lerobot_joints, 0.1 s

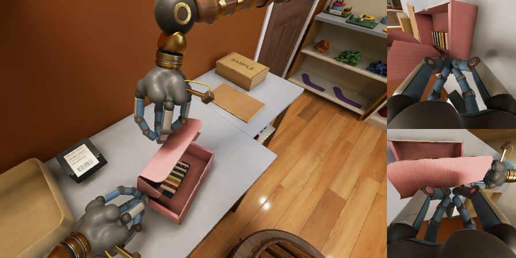R joints 27 85 -96 97 99 -65 7, 651 78 243, -10 41 -91, 53 79 30, 12, tips 0 -15 178, 16 0 179, 0 17 178, -17 0 179. L joints 80 58 -106 103 99 -51 -18, 617 217 88, 21 -75 -63, -80 24 -55, 11, tips 0 15 179, 16 1 179, -1 -15 179, -15 0 179. Torso joints 405. Base. Camera 379 229 623, 44 -46 -77, -73 -68 -1
{"right_j1.pos": 27.5, "right_j2.pos": 85.1, "right_j3.pos": -95.5, "right_j4.pos": 96.9, "right_j5.pos": 99.0, "right_j6.pos": -64.8, "right_j7.pos": 7.2, "right_grip.pos": 6, "right_thumb_x.pos": 0.0, "right_thumb_y.pos": -14.9, "right_thumb_z.pos": 177.7, "right_index_x.pos": 16.4, "right_index_y.pos": 0.3, "right_index_z.pos": 178.7, "right_middle_x.pos": -0.3, "right_middle_y.pos": 16.7, "right_middle_z.pos": 178.5, "right_ring_x.pos": -16.8, "right_ring_y.pos": 0.2, "right_ring_z.pos": 178.8, "left_j1.pos": 79.6, "left_j2.pos": 58.4, "left_j3.pos": -106.3, "left_j4.pos": 103.1, "left_j5.pos": 99.5, "left_j6.pos": -51.3, "left_j7.pos": -18.2, "left_grip.pos": 5, "left_thumb_x.pos": 0.0, "left_thumb_y.pos": 14.9, "left_thumb_z.pos": 179.1, "left_index_x.pos": 15.7, "left_index_y.pos": 0.8, "left_index_z.pos": 179.0, "left_middle_x.pos": -0.6, "left_middle_y.pos": -15.3, "left_middle_z.pos": 179.0, "left_ring_x.pos": -14.5, "left_ring_y.pos": 0.0, "left_ring_z.pos": 178.5, "t1.pos": 404.8, "forward.pos": 0.0, "left.pos": 0.0, "turn_left.pos": 0.0}

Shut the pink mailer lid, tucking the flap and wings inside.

{"right_j1.pos": 29.1, "right_j2.pos": 84.9, "right_j3.pos": -96.9, "right_j4.pos": 100.6, "right_j5.pos": 97.8, "right_j6.pos": -63.4, "right_j7.pos": 9.3, "right_grip.pos": 8, "right_thumb_x.pos": 0.0, "right_thumb_y.pos": -18.4, "right_thumb_z.pos": 179.6, "right_index_x.pos": 17.2, "right_index_y.pos": -0.3, "right_index_z.pos": 178.8, "right_middle_x.pos": -0.4, "right_middle_y.pos": 16.9, "right_middle_z.pos": 178.5, "right_ring_x.pos": -17.2, "right_ring_y.pos": 0.3, "right_ring_z.pos": 178.5, "left_j1.pos": 78.9, "left_j2.pos": 58.5, "left_j3.pos": -106.8, "left_j4.pos": 102.7, "left_j5.pos": 98.6, "left_j6.pos": -51.3, "left_j7.pos": -17.5, "left_grip.pos": 0, "left_thumb_x.pos": 0.0, "left_thumb_y.pos": 14.8, "left_thumb_z.pos": 179.1, "left_index_x.pos": 8.1, "left_index_y.pos": 6.3, "left_index_z.pos": 175.8, "left_middle_x.pos": -5.8, "left_middle_y.pos": -10.7, "left_middle_z.pos": 176.9, "left_ring_x.pos": -15.1, "left_ring_y.pos": 0.6, "left_ring_z.pos": 179.3, "t1.pos": 403.7, "forward.pos": 0.0, "left.pos": 0.0, "turn_left.pos": 0.0}
